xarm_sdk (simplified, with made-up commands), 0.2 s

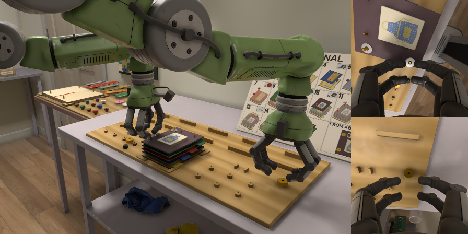R 458 -283 844, -9 -1 -100, 13 -99 0, 32, tips 18 -24 131, 18 24 131, -18 24 130, -18 -23 131. L 367 72 867, 0 0 -100, -96 -29 0, 14, tips 18 16 131, 18 -14 130, -18 -10 129, -18 11 129. Base. Camera -100 -529 1183, 66 68 -33, 71 -70 -2
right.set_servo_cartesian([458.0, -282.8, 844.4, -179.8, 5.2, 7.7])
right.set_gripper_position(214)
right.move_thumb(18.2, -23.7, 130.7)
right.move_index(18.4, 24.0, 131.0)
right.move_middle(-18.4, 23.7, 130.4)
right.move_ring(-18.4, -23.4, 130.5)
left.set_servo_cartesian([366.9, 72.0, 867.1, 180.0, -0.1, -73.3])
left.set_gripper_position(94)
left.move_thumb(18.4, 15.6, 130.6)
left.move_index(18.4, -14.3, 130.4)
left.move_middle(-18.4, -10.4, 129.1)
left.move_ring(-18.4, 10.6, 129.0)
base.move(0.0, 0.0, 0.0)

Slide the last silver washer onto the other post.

right.set_servo_cartesian([458.1, -282.7, 844.3, -179.8, 5.3, 7.7])
right.set_gripper_position(216)
right.move_thumb(18.3, -23.6, 130.7)
right.move_index(18.4, 24.4, 131.2)
right.move_middle(-18.4, 23.3, 130.5)
right.move_ring(-18.4, -23.0, 130.6)
left.set_servo_cartesian([366.8, 71.4, 862.6, 180.0, -0.1, -73.2])
left.set_gripper_position(0)
left.move_thumb(18.4, 14.3, 129.7)
left.move_index(18.4, -10.6, 128.7)
left.move_middle(-18.4, -10.3, 129.2)
left.move_ring(-18.4, 10.5, 129.1)
